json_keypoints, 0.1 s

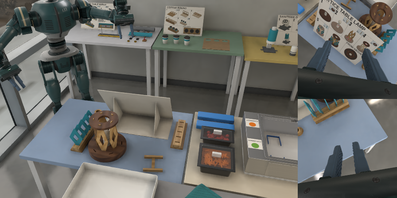R 610 -363 314, 55 32 -77, 50 -87 -1, 21. L 710 251 514, 62 -17 -77, -26 -97 1, 58. Base. Camera 2043 -365 1055, -72 41 -56, 50 86 -2
{"right": {"points": [544.3, -401.2, 406.2, 600.2, -345.0, 313.9, 620.4, -380.1, 313.6]}, "left": {"points": [635.5, 271.3, 605.4, 699.7, 213.0, 513.8, 720.0, 288.1, 513.3]}, "base": [0.0, 0.0, 0.000]}

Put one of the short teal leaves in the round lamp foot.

{"right": {"points": [544.4, -401.2, 406.2, 600.3, -344.9, 313.9, 620.5, -380.0, 313.7]}, "left": {"points": [635.8, 271.3, 605.2, 700.0, 213.0, 513.6, 720.3, 288.1, 513.1]}, "base": [-8.7, -23.1, 0.031]}
